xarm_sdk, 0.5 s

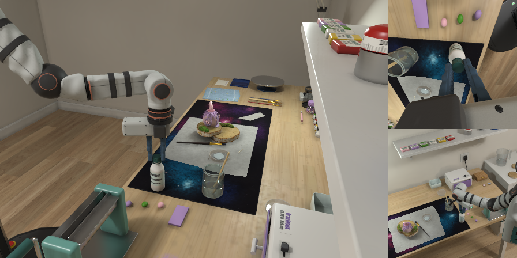R 460 -348 122, -1 -1 -100, -91 41 0, 25. Camera 189 -1035 585, 43 78 -45, 88 -47 2
arm.set_servo_cartesian([460.2, -347.7, 121.7, 179.8, -0.5, -114.1])
arm.set_gripper_position(217)

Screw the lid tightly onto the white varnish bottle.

arm.set_servo_cartesian([457.3, -350.4, 111.6, 180.2, -0.4, -132.1])
arm.set_gripper_position(1)
